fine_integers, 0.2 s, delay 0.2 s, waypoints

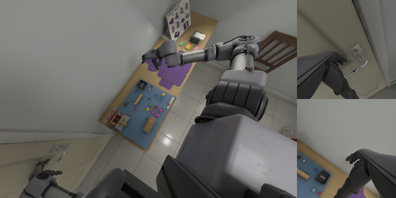R 418 -454 1181, 0 0 -100, 100 0 0, 96, tips 15 -12 123, 26 105 124, 5 106 125, -16 106 122, -40 102 103. L 592 425 1068, 0 0 -100, -100 0 0, 96, tips 15 12 123, 26 -105 124, 5 -106 125, -16 -106 122, -40 -102 103. Base. Camera 187 -45 1822, 16 -27 -95, -86 -51 0
41759,-45415,118094,-22206,-22207,-5,9600,1499,-1201,12307,2592,10539,12445,500,10631,12533,-1610,10615,12175,-3972,10200,10320,59247,42471,106773,22218,-22209,0,9600,1500,1194,12310,2592,-10540,12445,500,-10616,12531,-1612,-10637,12167,-3972,-10202,10319,0,0,0

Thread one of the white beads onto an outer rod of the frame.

41759,-45415,118094,-22206,-22207,-5,8569,1499,-1201,12307,2592,10539,12445,500,6198,11030,-1210,6415,11575,-3472,7800,11020,59247,42471,106773,22218,-22209,0,9600,1500,1194,12310,2592,-10540,12445,500,-10616,12531,-1612,-10637,12167,-3972,-10202,10319,0,0,0
